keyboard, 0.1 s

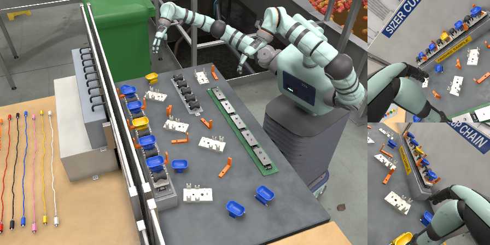R -135 855 1486, -5 98 -17, -48 -17 -86, 81, tips 13 -10 103, 18 89 104, 3 90 105. L 243 709 1089, 0 100 0, 80 0 60, 81, tips 13 10 103, 18 -89 104, 3 -90 105. Base. Camera 1904, -1 68 73, 100 2 0

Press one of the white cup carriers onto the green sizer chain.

R> f2 s17 i1 q1 l1
